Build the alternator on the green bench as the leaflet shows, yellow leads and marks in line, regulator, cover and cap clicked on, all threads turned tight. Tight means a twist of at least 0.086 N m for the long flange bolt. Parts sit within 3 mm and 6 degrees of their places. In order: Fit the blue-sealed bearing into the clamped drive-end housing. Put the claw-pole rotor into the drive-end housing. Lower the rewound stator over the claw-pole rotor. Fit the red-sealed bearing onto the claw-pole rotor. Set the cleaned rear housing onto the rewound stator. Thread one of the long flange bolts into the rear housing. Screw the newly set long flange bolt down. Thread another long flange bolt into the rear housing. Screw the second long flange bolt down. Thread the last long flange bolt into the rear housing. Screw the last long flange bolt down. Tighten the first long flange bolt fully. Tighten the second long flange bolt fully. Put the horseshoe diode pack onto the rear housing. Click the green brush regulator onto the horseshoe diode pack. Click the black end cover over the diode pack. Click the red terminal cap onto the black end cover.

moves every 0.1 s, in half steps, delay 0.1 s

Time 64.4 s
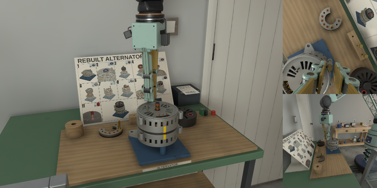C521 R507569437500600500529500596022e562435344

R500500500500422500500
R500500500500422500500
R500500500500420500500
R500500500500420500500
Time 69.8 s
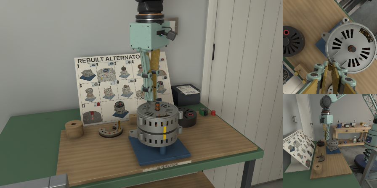C521 R507569437501600500436500423010e561436345

hold
hold
R498500500500500500511
hold
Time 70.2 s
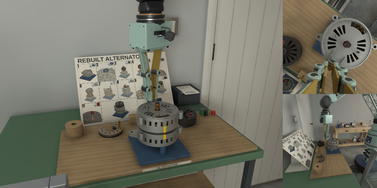C521 R507569437500600500426500433010e562435345

hold
hold
R502500500500496500500
R502500500500468500500
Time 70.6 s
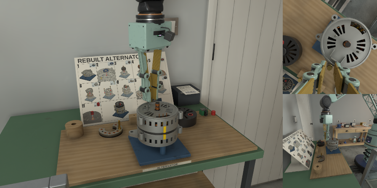C521 R507569437500600500426500433022e562435345

R500500500500436500500
R500500500500422500500
R500500500500420500500
R500500500500420500500
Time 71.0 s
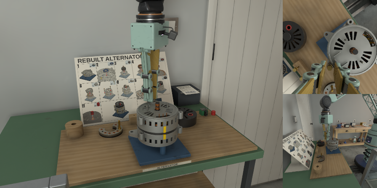C521 R507569437500600500458500409022e562435345

R500500500500420500500
R500500500500420500500
R500500500500420500500
R500500500500420500500
